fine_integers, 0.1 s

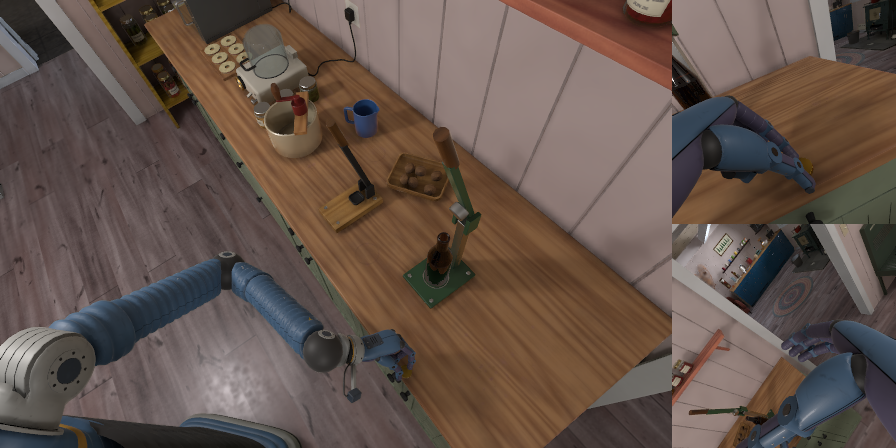R 629 -107 785, 4 98 -18, 94 -10 -32, 116, tips 15 -27 139, 23 111 142, 6 111 142, -11 111 137. L 671 414 36, 47 -17 -87, -69 -69 -24, 14, tips 16 -14 144, 15 -51 143, 7 -36 73, -9 -34 63. Camera 679 240 1036, -22 47 -85, 97 19 -14
62949,-10708,78513,-15254,-10331,-9224,11620,1502,-2702,13872,2305,11069,14224,606,11095,14215,-1056,11149,13747,67121,41368,3635,-27346,12252,-8037,1415,1629,-1390,14433,1476,-5051,14269,654,-3560,7306,-872,-3358,6267

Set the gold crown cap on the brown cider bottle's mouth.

62961,-10693,78501,-15243,-10333,-9235,11620,1502,-2701,13873,2305,11069,14224,607,11094,14215,-1056,11148,13747,67093,41287,3614,-27283,12245,-8084,0,1487,-1796,14460,1532,-4582,14075,726,-3500,7137,-874,-3393,6231
